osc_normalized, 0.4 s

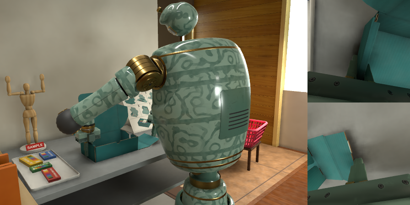R 499 -132 743, 0 30 -95, -1 -95 -30, 0. L 501 279 744, 9 0 -100, 0 -100 0, 9. Base. Camera -623 766 1209, 77 -62 -18, -63 -78 -2

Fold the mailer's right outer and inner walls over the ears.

[0.000, 0.097, 0.204, 0.412, -0.041, 0.017, 1.00, 0.000, 0.000, 0.000, 0.000, 0.000, 0.000, 0.87, 0.000, 0.000, 0.000]
